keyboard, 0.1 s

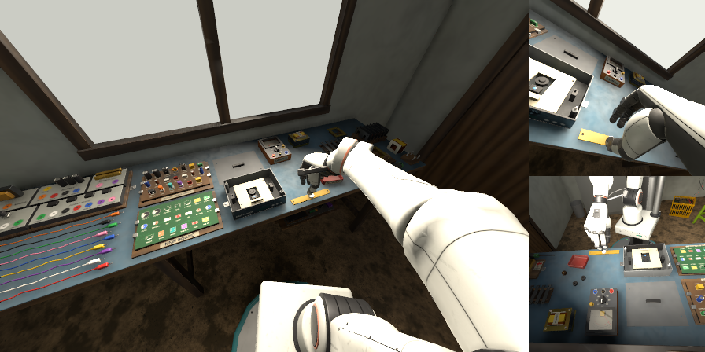R 175 527 464, -1 100 2, -10 -2 100, 31, tips 21 40 177, 34 92 178, 9 93 178, -14 57 93, -30 56 84. Base. Head 4 45. Camera 606, 0 71 70, 100 0 0

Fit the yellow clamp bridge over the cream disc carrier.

> d8 f3 w2 q3
